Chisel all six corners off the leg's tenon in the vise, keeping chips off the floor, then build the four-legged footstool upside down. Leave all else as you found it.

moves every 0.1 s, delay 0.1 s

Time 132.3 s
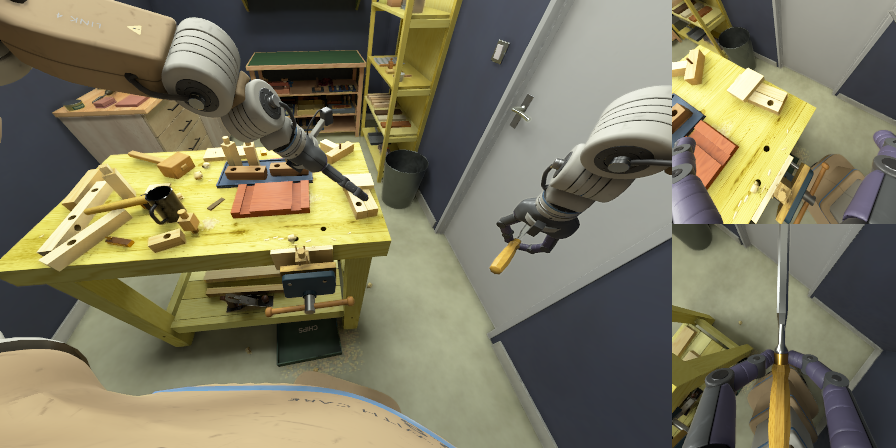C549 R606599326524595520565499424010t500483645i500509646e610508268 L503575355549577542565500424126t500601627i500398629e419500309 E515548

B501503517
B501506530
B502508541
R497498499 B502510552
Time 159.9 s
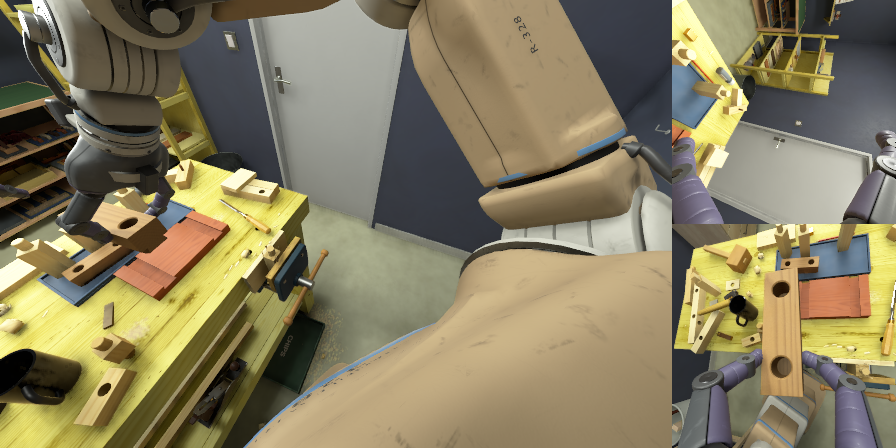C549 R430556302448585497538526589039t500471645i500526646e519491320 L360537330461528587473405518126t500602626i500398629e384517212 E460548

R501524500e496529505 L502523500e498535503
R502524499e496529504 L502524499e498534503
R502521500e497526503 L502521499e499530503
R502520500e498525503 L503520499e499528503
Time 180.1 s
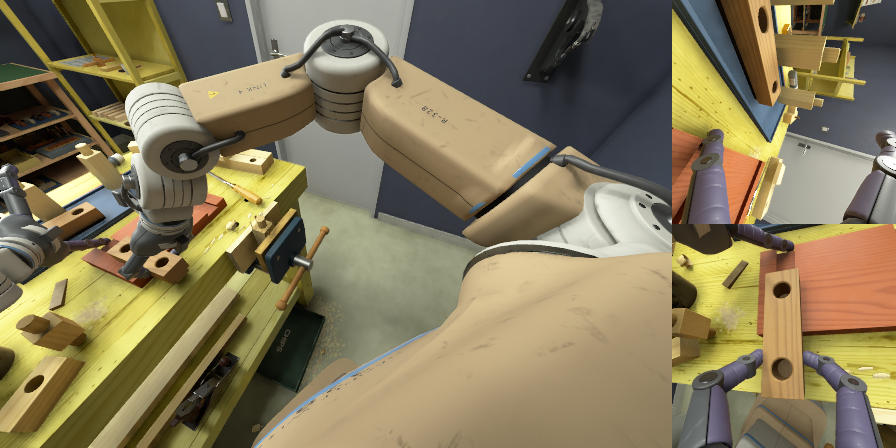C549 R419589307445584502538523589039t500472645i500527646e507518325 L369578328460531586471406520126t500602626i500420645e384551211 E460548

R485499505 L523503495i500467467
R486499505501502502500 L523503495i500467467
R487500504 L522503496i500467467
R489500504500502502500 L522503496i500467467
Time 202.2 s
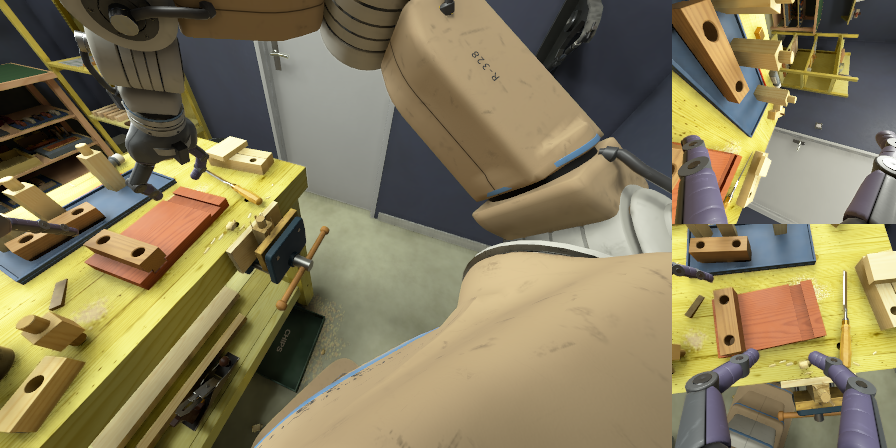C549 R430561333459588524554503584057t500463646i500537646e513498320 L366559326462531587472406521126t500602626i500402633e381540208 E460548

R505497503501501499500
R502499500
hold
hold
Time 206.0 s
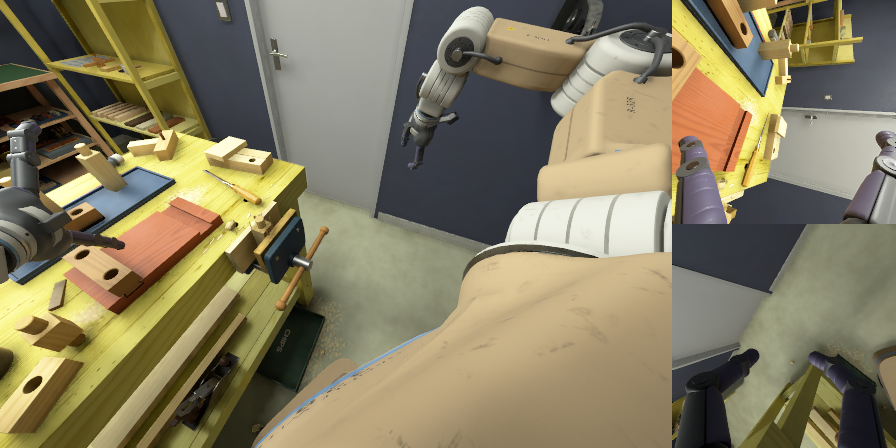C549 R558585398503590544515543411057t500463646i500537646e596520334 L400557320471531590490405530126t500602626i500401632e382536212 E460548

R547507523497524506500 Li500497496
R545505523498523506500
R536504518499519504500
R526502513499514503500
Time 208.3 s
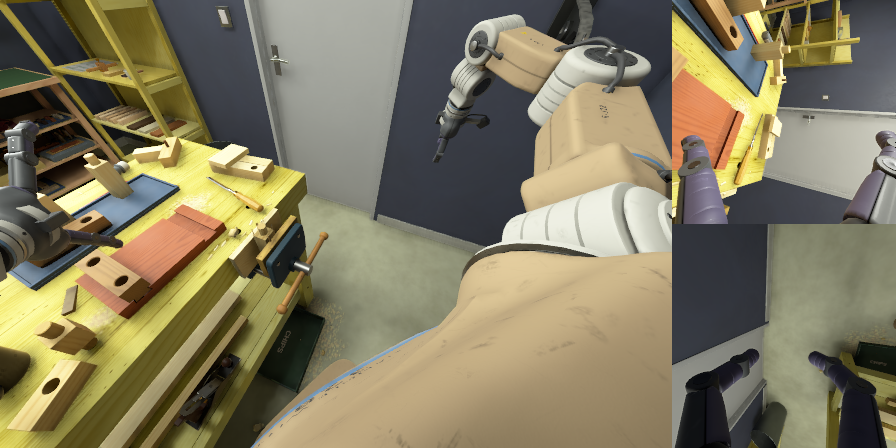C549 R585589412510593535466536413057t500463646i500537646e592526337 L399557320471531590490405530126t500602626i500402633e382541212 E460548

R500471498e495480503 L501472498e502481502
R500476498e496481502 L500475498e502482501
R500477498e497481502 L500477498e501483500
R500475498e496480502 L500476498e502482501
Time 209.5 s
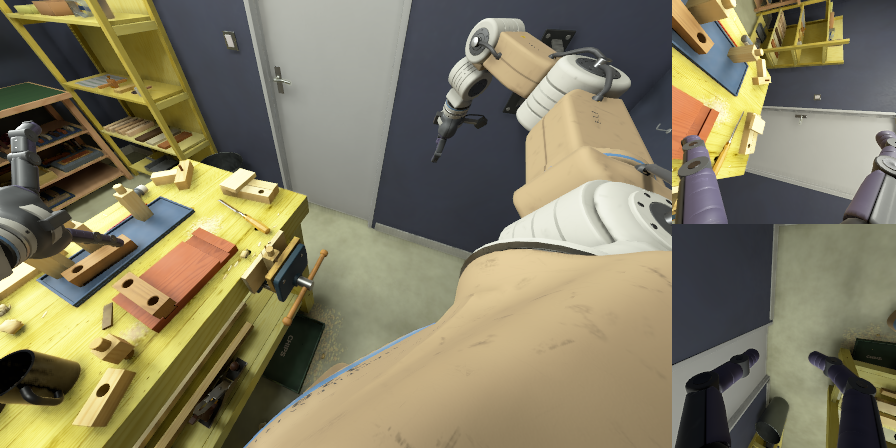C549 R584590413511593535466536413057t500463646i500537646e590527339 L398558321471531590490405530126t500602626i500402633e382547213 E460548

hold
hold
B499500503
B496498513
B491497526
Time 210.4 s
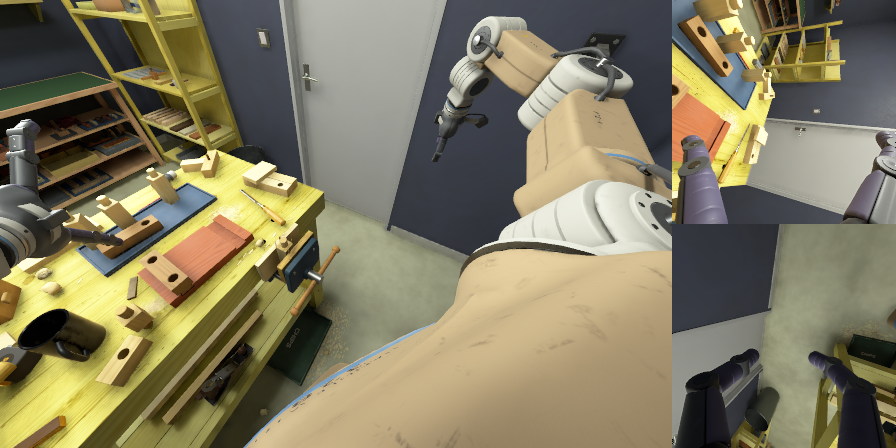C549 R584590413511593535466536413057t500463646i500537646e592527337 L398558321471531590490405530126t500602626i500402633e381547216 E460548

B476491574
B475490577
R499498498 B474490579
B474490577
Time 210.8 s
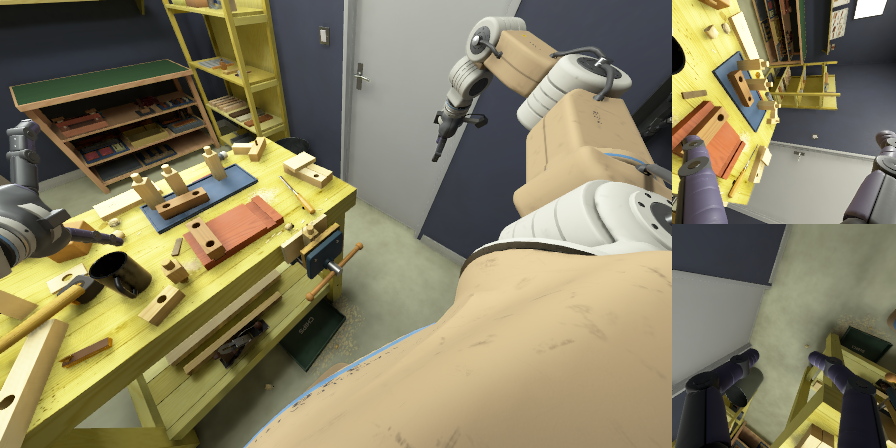C549 R584590413511593535466536413057t500463646i500537646e592527337 L398558321471531590490405530126t500602626i500402633e381547217 E460548

B475490575
B477491570
B479492563
B481493557
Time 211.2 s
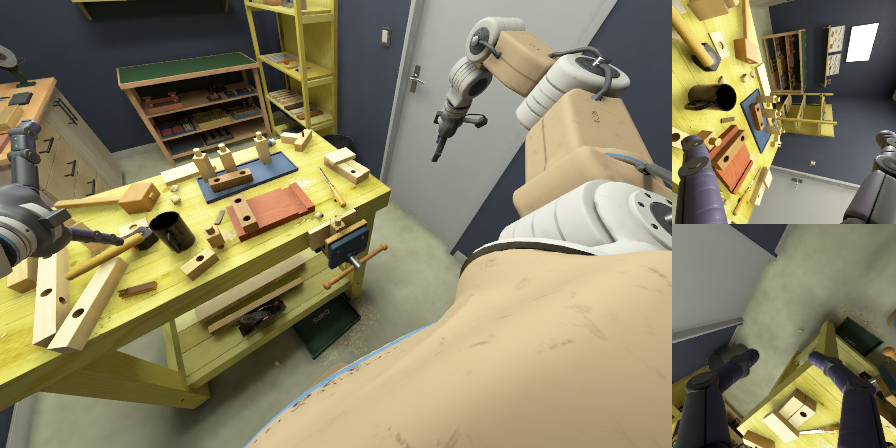C549 R584590413511593535466536413057t500463646i500537646e592527338 L398558321471531590490405530126t500602626i500402633e381547217 E460548

B485494545
B489495536
B493497523
B497499510
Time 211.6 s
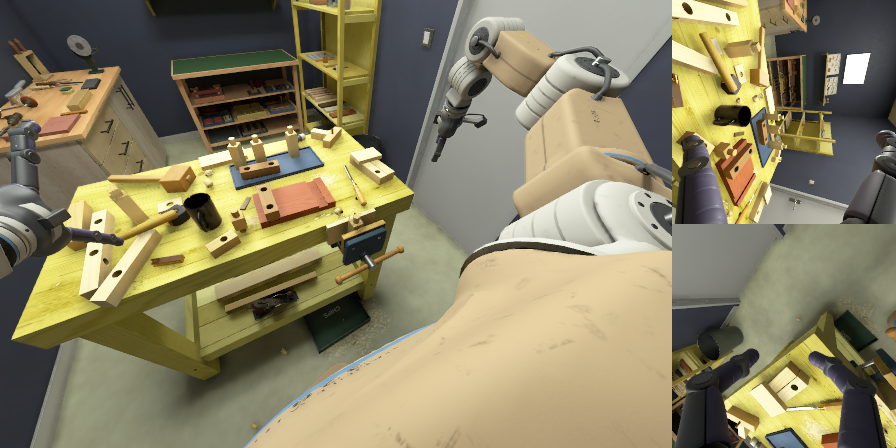C549 R583590414511593535466536413057t500463646i500537646e590527339 L398558321471531590490405530126t500602626i500402633e382547215 E460548

B501499507
B504498515
B508496527
B511495539
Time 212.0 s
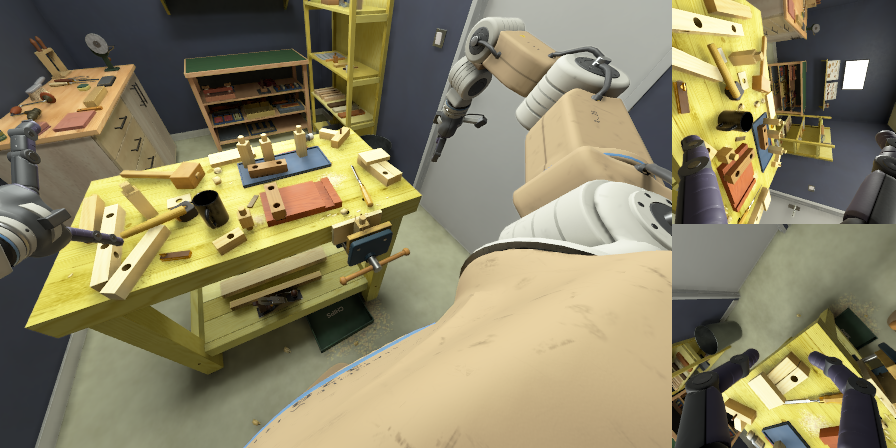C549 R583590413511593535466536413057t500463646i500537646e591527338 L398558321471531590490405530126t500602626i500402633e382547214 E460548

B514494549
B517492558
B520491566
B521491574
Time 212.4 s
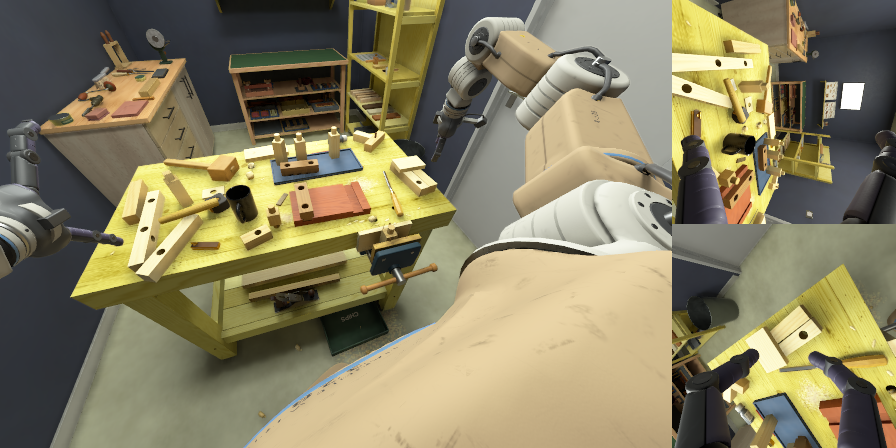C549 R583590413511593535466536413057t500463646i500537646e593527336 L398558321471531590490405530126t500602626i500402633e382547215 E460548

B522491577
B523490578
B523490579
B522491577
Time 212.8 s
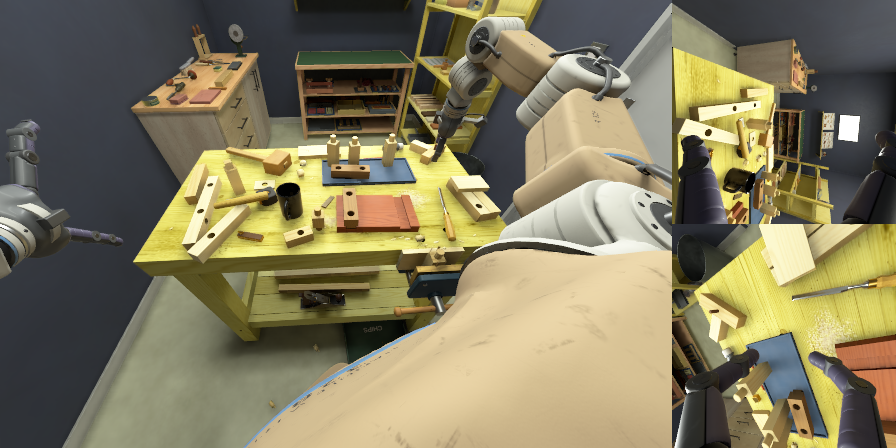C549 R583590413511593535466536413057t500463646i500537646e594527335 L398558321471531590490405530126t500602626i500402633e382547216 E460548

B520492571
B519492565
B517492559
B514493549
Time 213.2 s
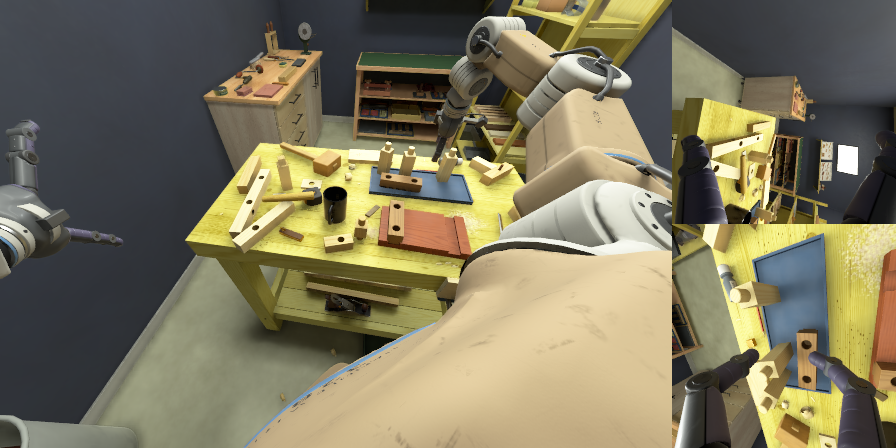C549 R584590413511593535466536413057t500463646i500537646e593527336 L398558321471531590490405530126t500602626i500402633e382547214 E460548

B511495539
B507497526
B504498514
hold
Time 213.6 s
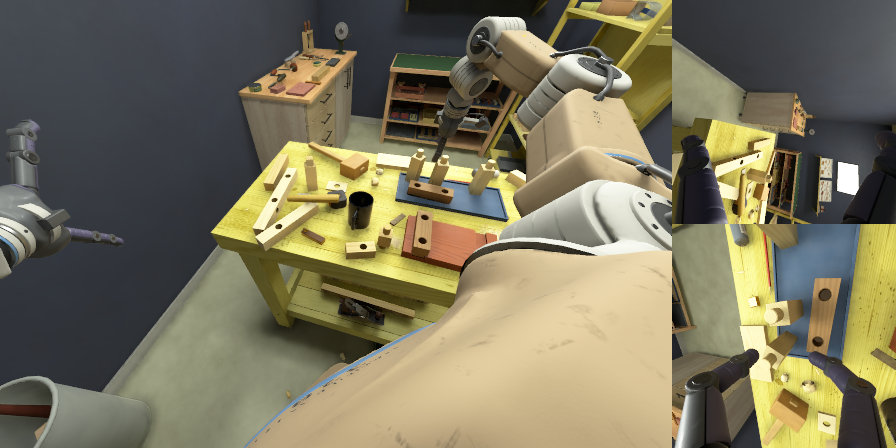C549 R584590413511593535466536413057t500463646i500537646e591527337 L398558321471531590490405530126t500602626i500402633e383547213 E460548

hold
hold
hold
hold
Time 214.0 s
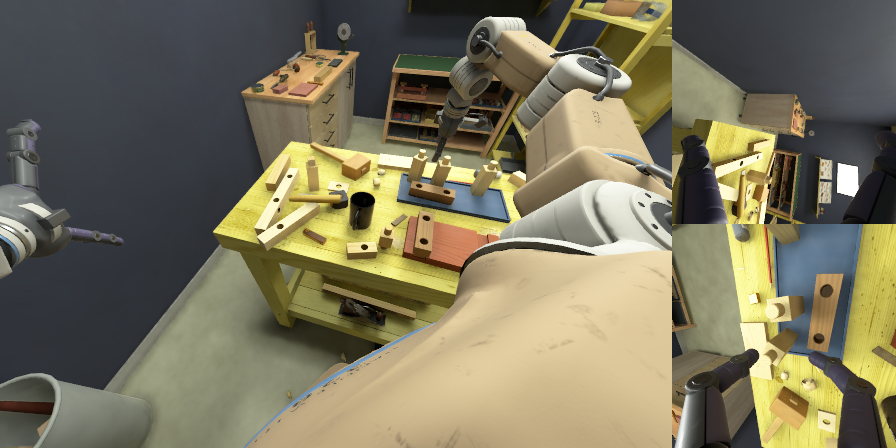C549 R584590413511593535466536413057t500463646i500537646e590527339 L398558321471531590490405530126t500602626i500402633e382547213 E460548

R495517487491502495500
R493534477483505491500
R493544479484505491500e456505517
R496546486491503494500e467514510
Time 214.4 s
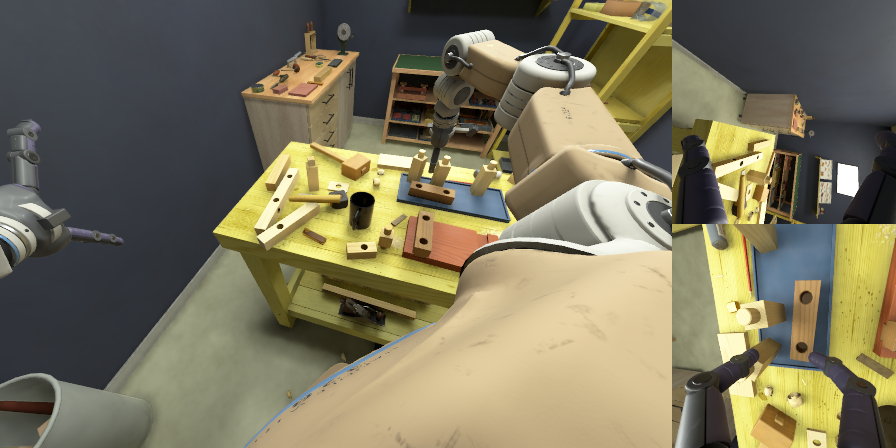C549 R582600408520596519465525410057t500463646i500537646e582527343 L398558321470531590490405530126t500602626i500402633e382547213 E460548

R500533490495501497500e481513506
R501513494e491507503
hold
hold
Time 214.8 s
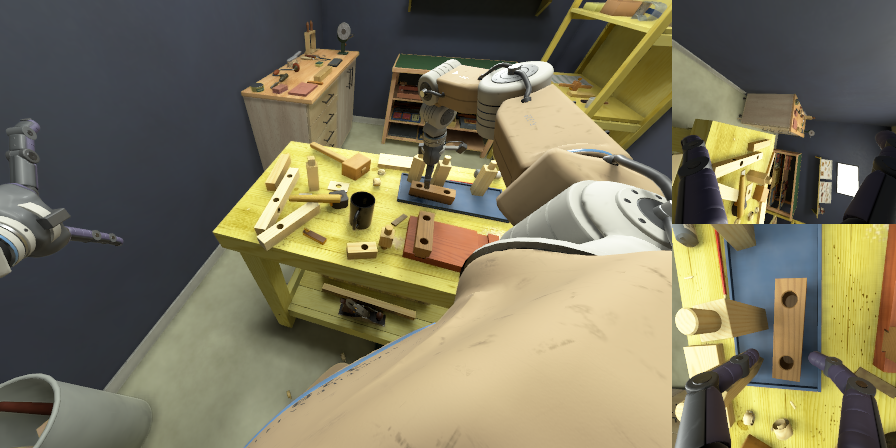C549 R582612405524596513464521409057t500463646i500537646e574531345 L398557321471531590490405530126t500602626i500402633e383546213 E460548

hold
hold
hold
R499498498
hold
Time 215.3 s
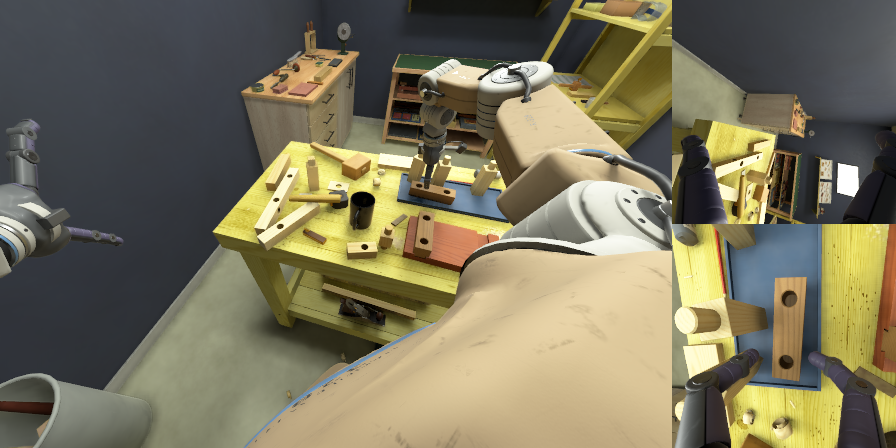C549 R582612405524596513465521409057t500463646i500537646e574531345 L398557321471531590490405530126t500602626i500402633e383546213 E460548

R499497497
hold
hold
R498508497501502493500t500502500i500498500
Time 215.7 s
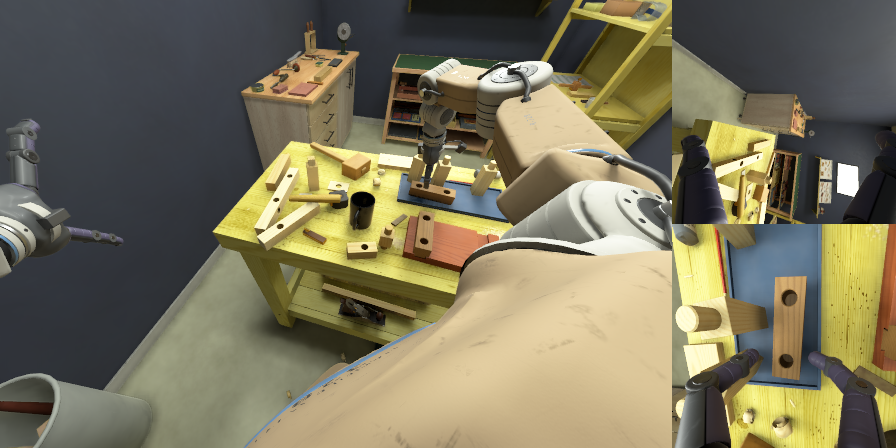C549 R582612405524596513465521409057t500463646i500537646e574531345 L398557321471531590490405530126t500602626i500402633e383546213 E460548

R497517497502503487500t500505500i500492500
R498519498502502490500t500502500i500497500
R500517497501501495500t500499500i500500501
R501517497t500498500
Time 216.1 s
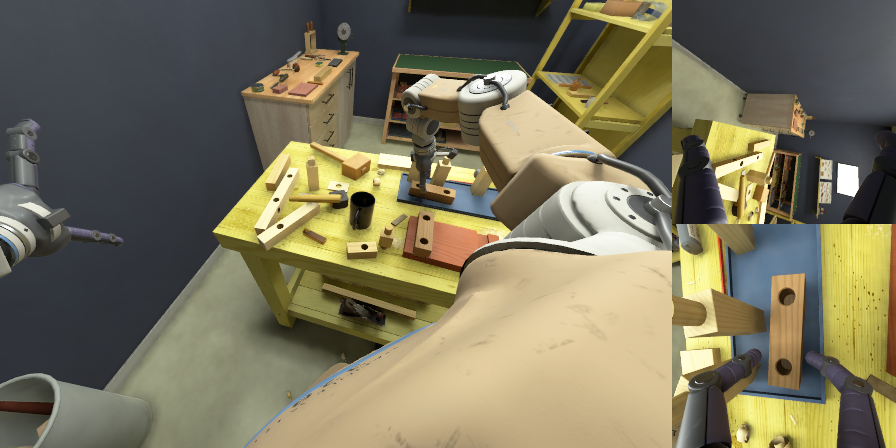C549 R581618405535592514465527410049t500466646i500532646e568535347 L398558321471531590490405530126t500602626i500402633e383546213 E460548

R500515497i500503500
R500508497
hold
hold
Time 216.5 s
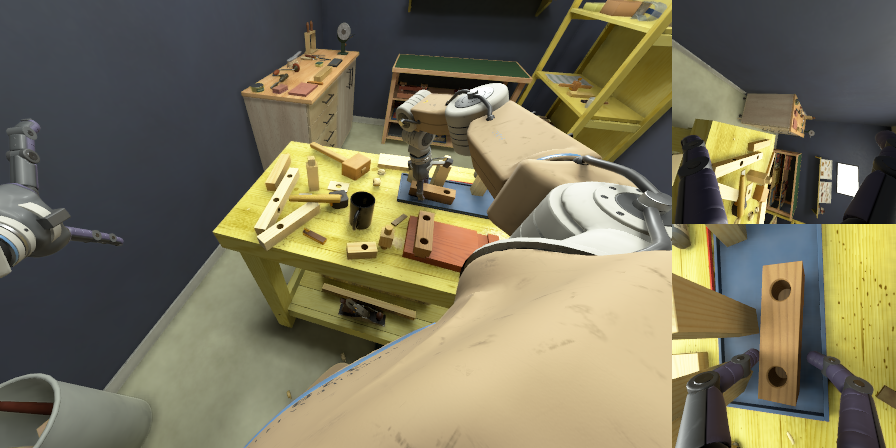C549 R581624405537592513465527410054t500464646i500535647e566539347 L398557321471531590490405530126t500602626i500402633e383546213 E460548

R500498497
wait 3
R501498497
hold
hold
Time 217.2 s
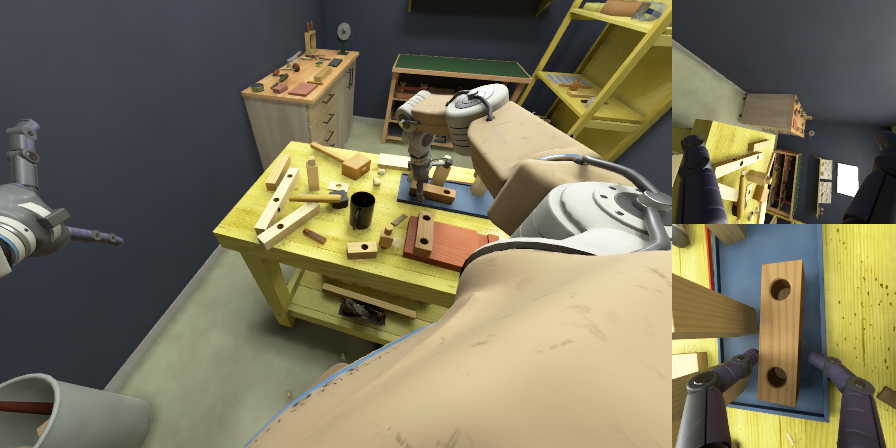C549 R581625405537592514465527410055t500464646i500536646e566539347 L398557321471531590490405530126t500602626i500402633e383546213 E460548

hold
Rt500505500i500495500 L491493513501499497500
R500497497 L483488529502498494500
Rt500499500 L479486536503498494500
Rt500497500i500495500 L479485535504498494500
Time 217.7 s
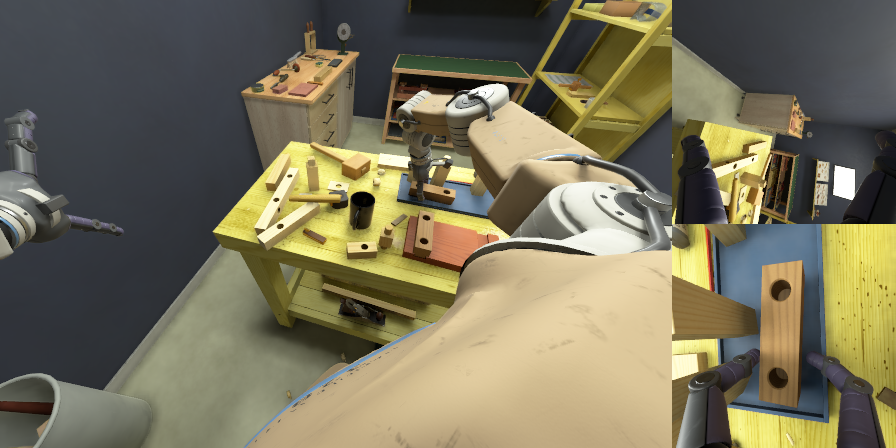C549 R581624405537592514465527410049t500467646i500533646e566539347 L395555328471531590486405528126t500602626i500402633e384545217 E460548

Ri500495500 L479485535504498493500
L480486532503497494500
Ri500495500 L487491519502498497500
R500497497i500495500
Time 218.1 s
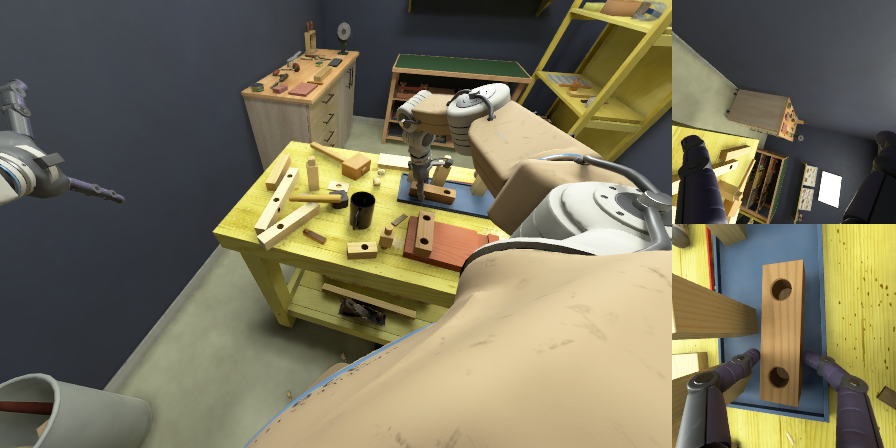C549 R581624405537592514465527410047t500464646i500528646e566539347 L386550343470531590476406524126t500602626i500402633e389542226 E460548

R500492496i500495500 L499498498501500500500
R500484496t500501500i500499500 L500498497
R496470497500499500500t500512498i500485495
R489460498500496501500t500523494i500471488
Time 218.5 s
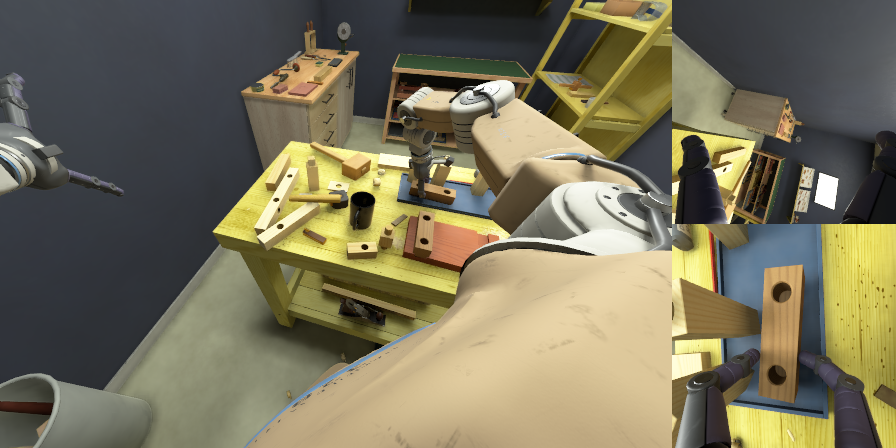C549 R582622405537592514465527410044t500464646i500525647e568537347 L385549345470530591475406523126t500602626i500402633e390542227 E460548

R473467498500490503500t500529490i500463481
R458480499499484504500t500524491i500470484
R449488500498481504500t500495505i500511509
R446491500498480505500t500494506i500513511
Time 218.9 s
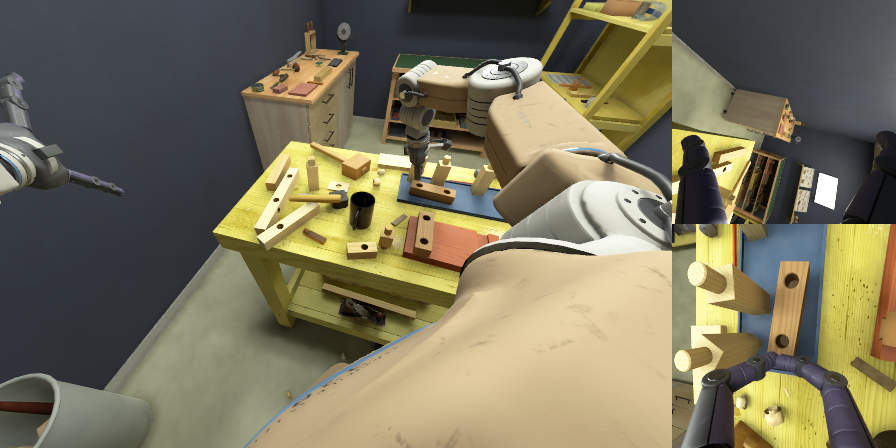C549 R570609405531593518477526406000t500487640i500498636e569529346 L385549345470530591475406523126t500602626i500402633e390542227 E460548

R447491498499480505500t500495505i500511509
R449489496499480505500t500501502i500503504
R448488494499479505500t500505500i500498501e483489500
R448488492499479505500t500505500i500496500e484488499
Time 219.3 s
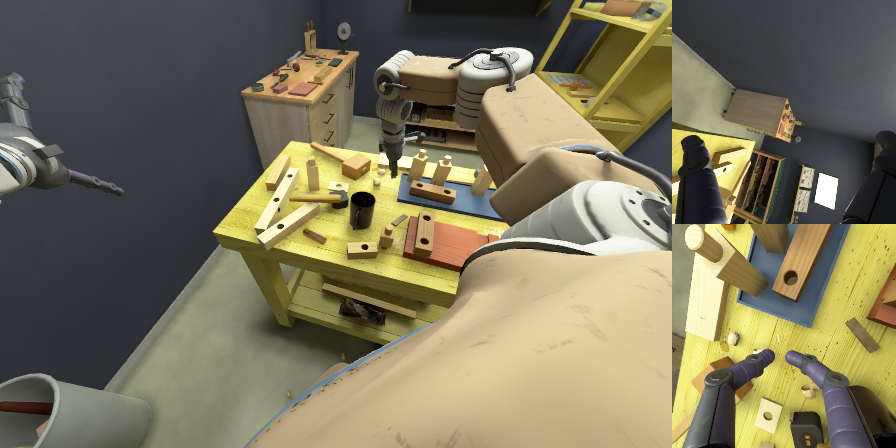C549 R547606406519595524504523403011t500482646i500509646e564527347 L385549345470530591475406523126t500602626i500402633e390542227 E460548

R448487489500479504500t500505500i500495500e482491500
R450487487500479504500t500505500e485492499
R450486485500478504500t500505500i500498500e484492499
R451484483500478504500t500505500
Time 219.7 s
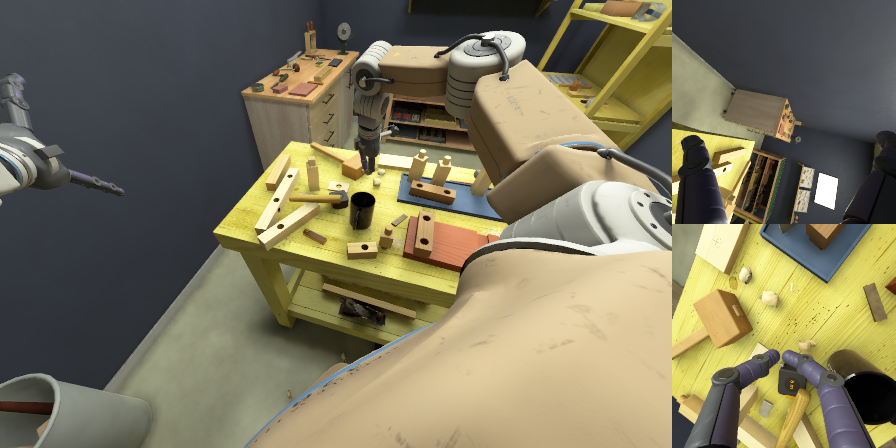C549 R525602402505596527533524409000t500488646i500505647e558522346 L385549345470530591475406523126t500602626i500402633e390542227 E460548

R452484480500478503500t500505500
R453484478501478503500t500503499i500496498
R454483475501477503500t500505497i500491496
R456483473501477503500t500503498i500493497
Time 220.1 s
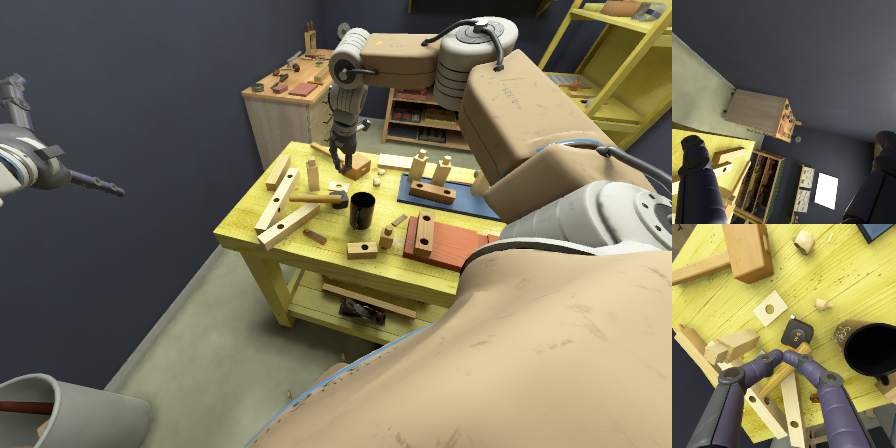C549 R503596395492596527560526424000t500492647i500506647e553518346 L385550345470530591475406523126t500602626i500402633e390542227 E460548

R457483471501477503500
R459483469502478503500
R460483466502477502500
R462483464502476502500i500495498
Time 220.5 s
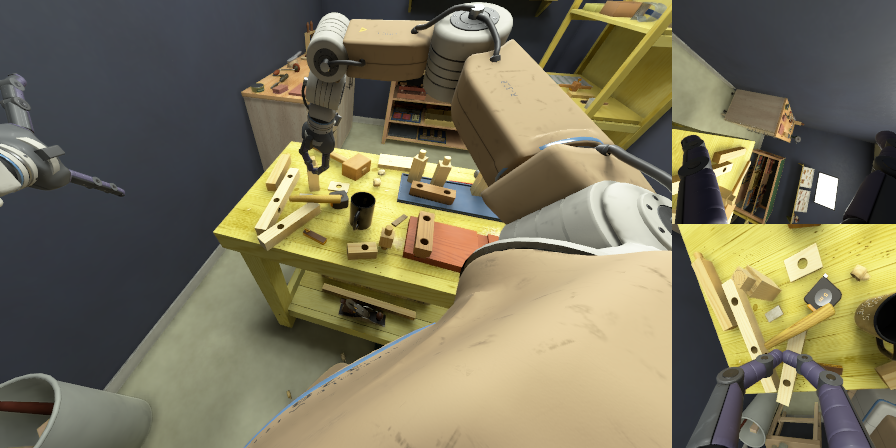C549 R485589383479595524580530449000t500492646i500504647e548515344 L385550345470530591475406523126t500602626i500402633e390542227 E460548

R464483462503475502500
R466483460503476502500t500503499
R469484459503476501500
R472484457503475501500e485488492
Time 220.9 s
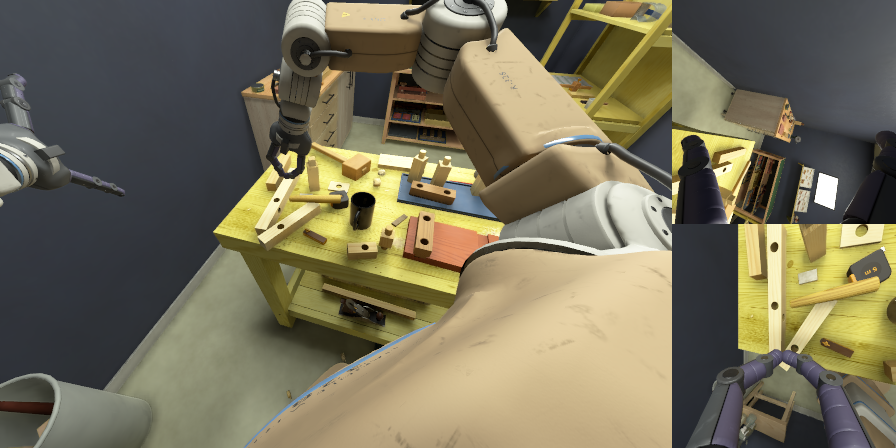C549 R469582367469593519592534482000t500491646i500504647e542511342 L385550345470530591475406523126t500602626i500402633e390542227 E460548

R474484454504474501500i500496498
R477485453504475501500t500502498
R479486450504473501500
R483487449504473501500
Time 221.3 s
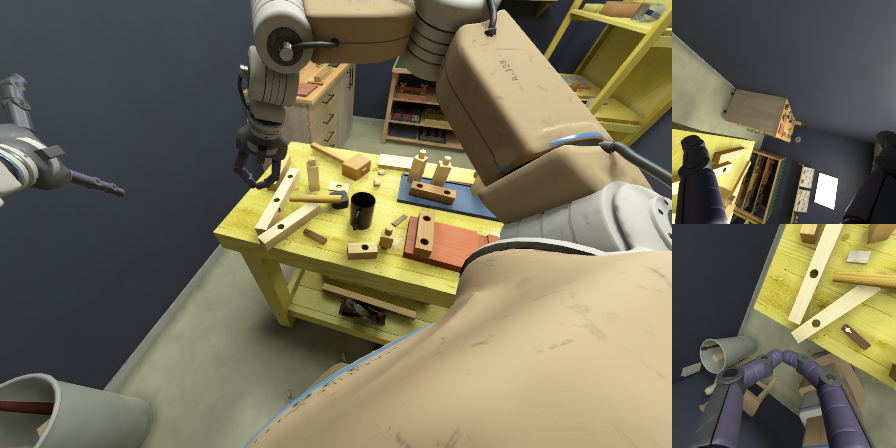C549 R457576349463592512592535519000t500491646i500504647e537506339 L385550345470530591475406523126t500602626i500402633e390542227 E460548

R486488449505473500500
R489489448505472500500t500503499
R492491446505471500500
R495491448505473500500
